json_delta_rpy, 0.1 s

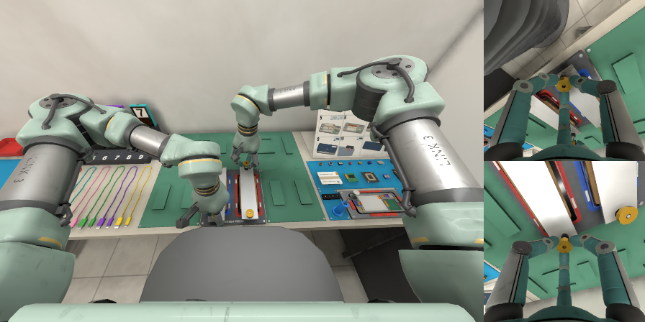R 505 -18 69, 0 0 -100, 81 59 0, 20, tips 0 -18 146, 17 9 146, -15 9 146. L 312 80 57, 0 0 -100, 8 100 0, 20, tips 0 17 146, 17 -9 146, -16 -9 146. Base. Head 0 48. Camera 105 1 526, 67 0 -75, 0 -100 0

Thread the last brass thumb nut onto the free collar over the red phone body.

{"right": {"position": {"x": -0.1, "y": 0.1, "z": -2.7}, "grip": 0.04}, "left": {"grip": 0.04}}
